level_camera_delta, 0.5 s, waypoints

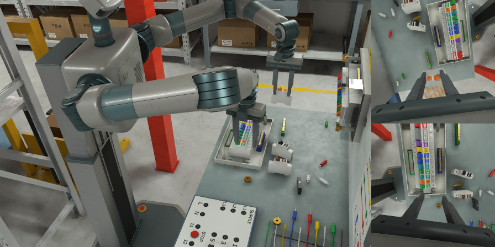R 139 859 996, 1 100 0, 86 -1 -50, 58. L 314 807 1222, 0 100 0, -92 0 39, 44. Base. Camera 977, -6 61 79, 100 9 0

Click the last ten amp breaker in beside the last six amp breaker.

R564497378501582501503 L403500394499497501487 B500500500
